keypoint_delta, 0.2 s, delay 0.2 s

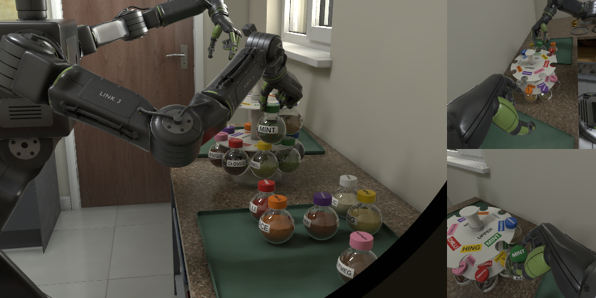R 124 237 1155, -25 83 51, 90 0 44, 21, tips 15 22 124, 15 70 125, 7 45 62, -10 42 56, -22 42 51. L -8 150 1540, -22 94 -26, -76 0 66, 48, tips 15 -4 124, 15 -89 126, 7 -43 74, -10 -40 66, -22 -39 59. Base. Camera 489, 0 29 96, 100 0 0

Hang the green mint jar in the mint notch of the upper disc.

R498500517510499504481498492t502521495i503479494m500500500r500500501l500500500 L500500499504499498497500504t500501500i500499500m500500499r500500500l501500499 B500500500
